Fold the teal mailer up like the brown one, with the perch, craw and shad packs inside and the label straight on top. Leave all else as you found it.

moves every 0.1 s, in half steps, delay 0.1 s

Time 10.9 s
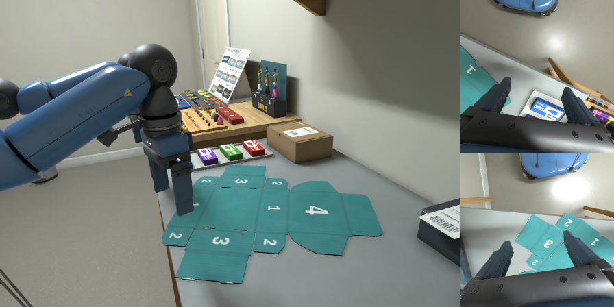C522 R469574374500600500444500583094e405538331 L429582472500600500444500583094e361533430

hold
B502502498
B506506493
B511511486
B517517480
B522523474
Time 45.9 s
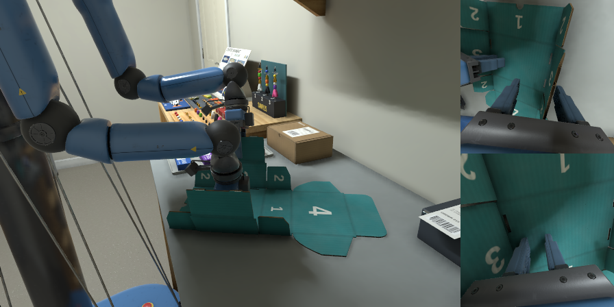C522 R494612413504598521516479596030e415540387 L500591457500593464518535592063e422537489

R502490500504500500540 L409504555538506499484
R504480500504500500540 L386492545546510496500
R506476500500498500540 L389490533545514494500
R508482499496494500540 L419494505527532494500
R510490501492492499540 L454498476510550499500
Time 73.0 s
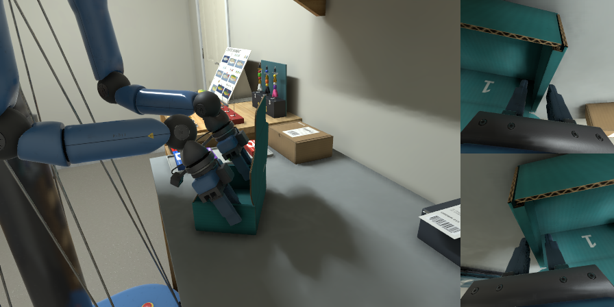C522 R495598401546589491519500598030e392539381 L505597454544590492518500598051e405540490

R472448478501474514500 L478460544496458530500
R486472473499458510500 L490482543493448532500
R493486465499452510500 L496494546493444532500
R495490459499450508500 L494498548495442532500
R495492457499450508500 L488498545495442532500
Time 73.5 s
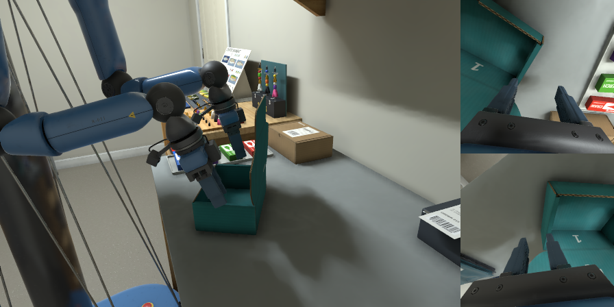C522 R489588393536593505487500599034e389539384 L500589466518598500473505596070e414539488

R494492455499450508500 L480498545494442528500
R496492455499450508500 L464500551495440518500
R499492458497450508500 L443504558497438510500
R507494464498448506500 L425506556500436504500
R512496471500448504500 L415506553502436500500
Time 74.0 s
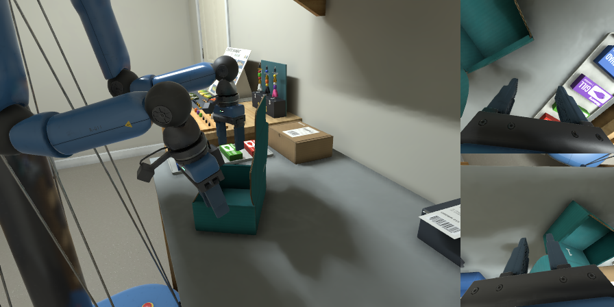C522 R488586383525595517447498585034e396540387 L492589478500600500429500570070e413539491

R522494476500450500500 L412506551502436500500
R532494481502450498500 L410508551500436500500
R539496487502450496500 L412508551500436500500
R545496492502450494500 L412508551500436500500
R546496496504450494500 L411508553500436502500
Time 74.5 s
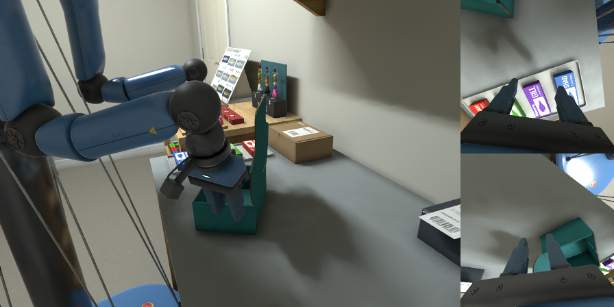C522 R495584377514595528413498550034e412540383 L468591493500600500401500515070e388539492

R543496495504454496500 L418508549502440502500
R526496496502472498500 L450504528502464500500
L483502509502488500500
hold
hold
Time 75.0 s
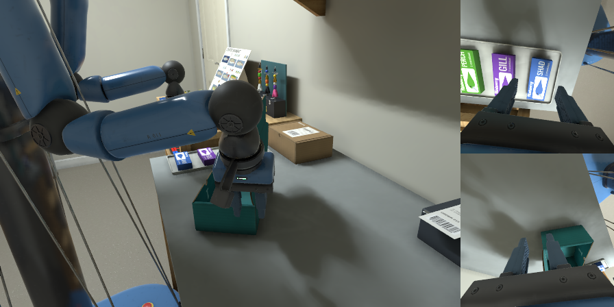C522 R504583375506594534402499520034e425538379 L451592502500600500403500474070e372536487

hold
hold
L498498500
R498502498 L496496502
hold
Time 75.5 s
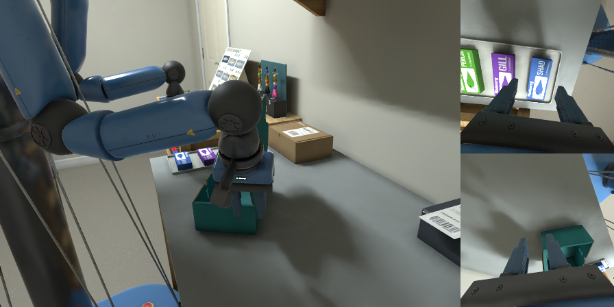C522 R504584375506594534402500520034e424538379 L451592503500600500403500475070e372536487

R498500500
hold
hold
L497530510500498500500
L493562517500496500500
L493574515
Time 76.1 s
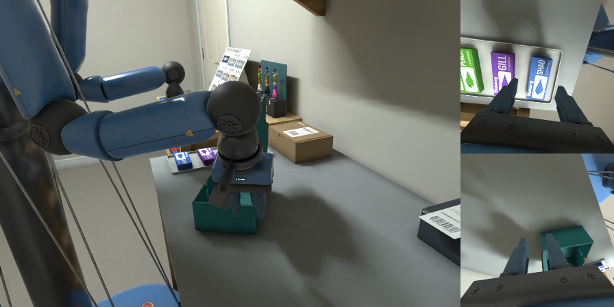C522 R504584375506594534402500520034e424538379 L450597504500600500404500474070e373536486

L495572510500498500500
L500556504
L500534502
L500516500
L500504500
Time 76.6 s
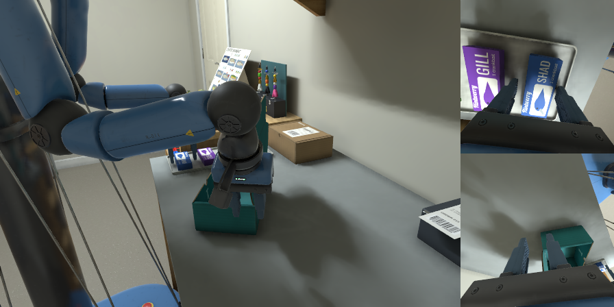C522 R504584375506594534402500520034e424538379 L450611506499600500404499472070e374536486

hold
L500498500500500498497
L500498500500500500496
L500500500500500500500
hold
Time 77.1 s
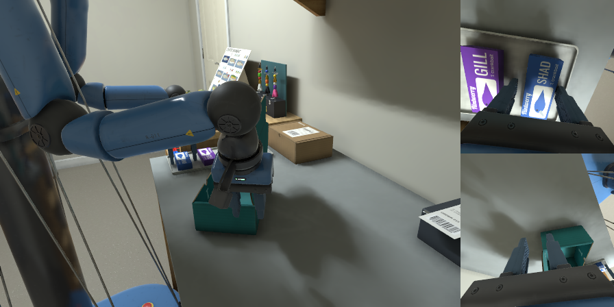C522 R504584375507594534402500520034e424538379 L450611506500600500404500472069e374536486

L500500500500500500497
hold
L500500500500500500497
hold
L500498500500500500497
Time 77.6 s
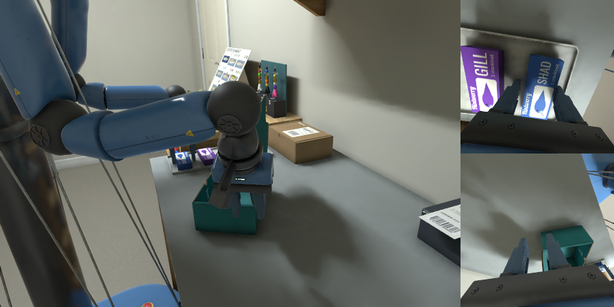C522 R504584375506594534402500520034e424538379 L450612506500600500404500472060e374536486

hold
L498500500500500500497
hold
L500500500500500500497
hold
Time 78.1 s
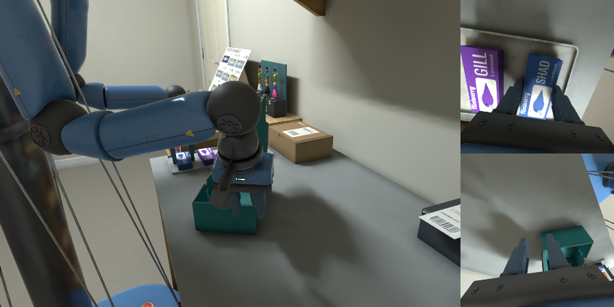C522 R504584375506594534402500520034e424538379 L450612506500600500404500472054e374536486

L500500500500500500497
hold
hold
hold
L500442500
L506390497500502500500
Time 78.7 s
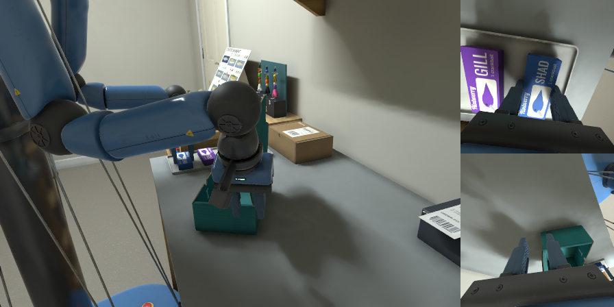C522 R504584375506594534402500520034e424538379 L449610506500600500404500472049e373536486

L525394484500518500500
L547424468500536500500
L570458456500552500500
L584484449500560502500
L589496445500564502500
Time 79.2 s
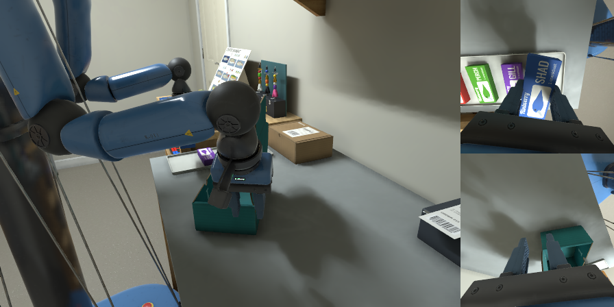C522 R503583375507594534402500520034e424538379 L459589500501600501400501497049e380538490

L589496443498564500500
L589496443498564500500
L587494443498564500500
L585494443498564498500
L577496438500564498500
